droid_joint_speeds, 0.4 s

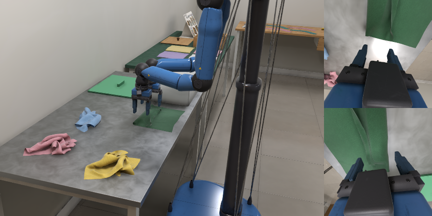R joints -27 2 89 0 -91 -62, 408 -47 867, 0 0 -100, 100 -1 0, 94. L joints -12 -5 101 0 -96 -78, 399 146 891, 1 0 -100, -100 1 -1, 60. Torso joints 817. Base. Camera -140 1739 1612, 24 -89 -38, -96 -27 4

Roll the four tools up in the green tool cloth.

[-0.11, 0.07, -0.30, 0.00, 0.23, 0.11, 0.00, 0.00, 0.00, -0.01, 0.00, 0.00, 0.00, 0.36, 0.000, 0.000, 0.000, 0.000]
